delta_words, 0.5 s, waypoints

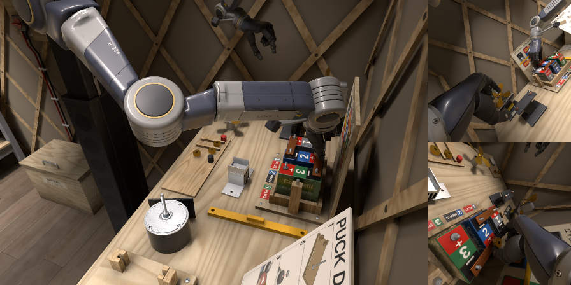R 245 442 574, 31 95 -2, 7 0 100, 10, tips 15 29 124, 15 65 125, 6 43 73, -10 40 65, -21 39 59. L 167 313 980, 36 85 -37, -59 52 61, 31, tips 15 -15 125, 15 -78 125, 6 -43 74, -10 -41 66, -22 -39 59. Base. Camera 574, -3 57 82, 100 5 0

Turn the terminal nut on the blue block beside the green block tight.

R cw 40 close 10t501512496i502488496m500500494r500500494l501501495 L right 0 cw 1 close 1t500501500i500500500m500499499r500500499l500500499 B500500500
